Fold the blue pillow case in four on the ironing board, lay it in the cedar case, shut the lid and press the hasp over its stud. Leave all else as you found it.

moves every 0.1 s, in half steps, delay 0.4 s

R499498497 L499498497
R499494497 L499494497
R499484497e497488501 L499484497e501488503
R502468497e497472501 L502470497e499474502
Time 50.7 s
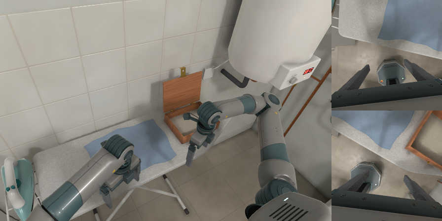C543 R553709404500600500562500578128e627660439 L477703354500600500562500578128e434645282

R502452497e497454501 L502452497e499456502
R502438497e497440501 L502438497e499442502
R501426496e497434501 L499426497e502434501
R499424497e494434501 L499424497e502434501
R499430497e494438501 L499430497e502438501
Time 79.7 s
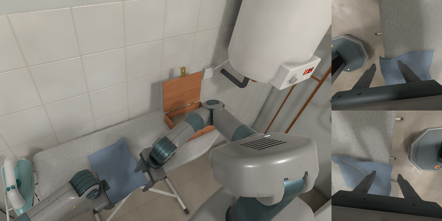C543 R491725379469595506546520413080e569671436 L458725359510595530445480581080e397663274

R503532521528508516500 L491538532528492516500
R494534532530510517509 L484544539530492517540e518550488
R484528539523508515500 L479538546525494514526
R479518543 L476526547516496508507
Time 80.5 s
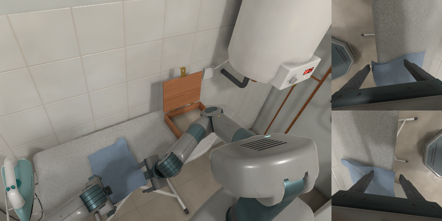C543 R491732385459587526537542417094e571679433 L455733367497587549445458572127e400673272

R511486476 L527478465
R513482473500500500474 L530474462499500502460
R511486476 L525480469499500502472
R510492481500500500473 L520490477500500500460
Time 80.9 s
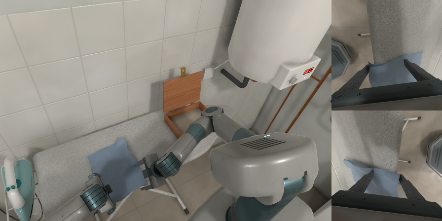C543 R489733387458586528536544418094e571679433 L454734369496586550445456571127e401674273

R507498486 L512496486500500500460
R505498489500500500489 L508498491500500500476
R503498492 L508498496
R502498494500500500488 L508498496500500500488
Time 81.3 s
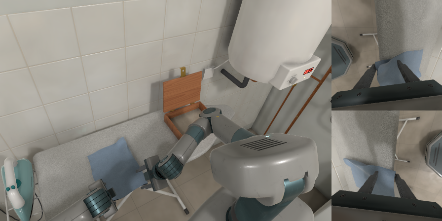C543 R491731383458586528536544418048e569680432 L458731364495586550445456571063e401674272

L504496498
R501496498500500500487 L503496499500500500494
R500494500 L500494500500500500494
R499492502 L501494503
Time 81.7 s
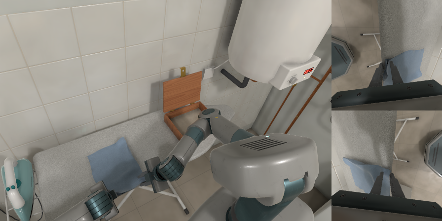C543 R491730382458587528536544418013e568681431 L460730363495586550445456571012e401675271

R497488508 L497488508
R492480516 L493480514
R486466529 L484466528e490468522
R480458535 L479458536
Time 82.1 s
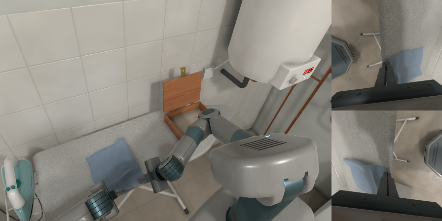C543 R491730381458587528536544418003e568681431 L460730363495586550445456571004e401675272

R483464530 L483462530
hold
hold
L502496501
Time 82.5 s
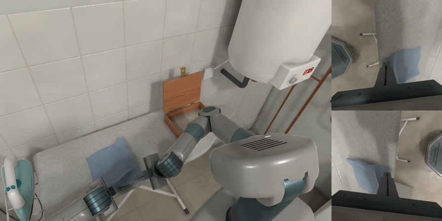C543 R490727384459587528536544418003e568678432 L458727366495586550445456571004e400673273

hold
hold
hold
hold
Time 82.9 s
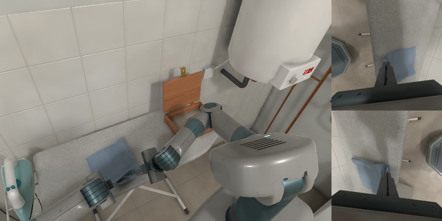C543 R488723387458587528536544418003e568674434 L456723369495586550445456571004e399669276

R494484513495498497500 L493484510493502496500
R485468526488496492500 L486470525486504493500
R474454547478494486500 L475454546477506487500
R466448563469492482500 L468448560470508483500
R458452578463490480500 L462452573465510480500
R453460586460488481500 L460462579462512478500
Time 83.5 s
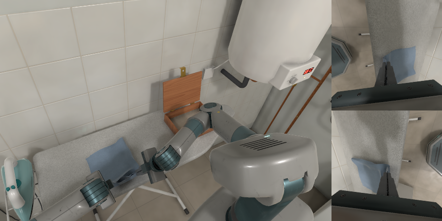C543 R488723388459587528537543418003e568674434 L456723369496587550445457571004e399668276

R450478591460488481500 L458482585463512476500
R447498595460488481500 L457500587463512476500
R449518593463490480500 L458520585463510476500
R451534590464490481500 L458536582465510480500
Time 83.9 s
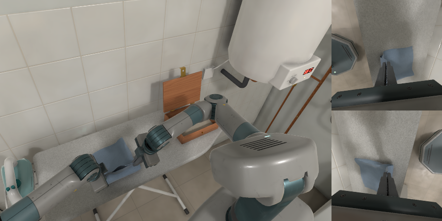C543 R483717397467593514543528414003e571664439 L451716377505593536445472579004e398659285

R455548583467492481500 L459550576467510481500
R458556575470492483500 L461560570470508483500
R466558563477494487500 L466558559477506487500
R473554549486496493510 L472554546486504493509
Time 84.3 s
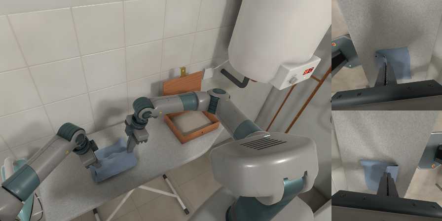C543 R474715412478597491551503414003e571659440 L444716391519597515448497585004e402654301

R481540536 L479540532
R487522523499498497518 L487524520497500501513
R490508519 L487510516
R489500521503500499500 L488502518
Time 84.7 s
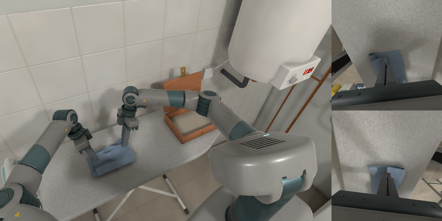C543 R467723425488595473554483418003e560661437 L437724403530595497453517587004e413656320

R486498525 L485500523
R484496525 L485498526502500501500
R484490525 L485492526
R487484523 L486484522
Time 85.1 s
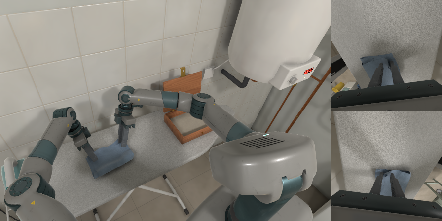C543 R464729430491595469555479419026e555662435 L435729408532595494454521587026e419657327

R490482515 L490482515
R495486508
hold
hold
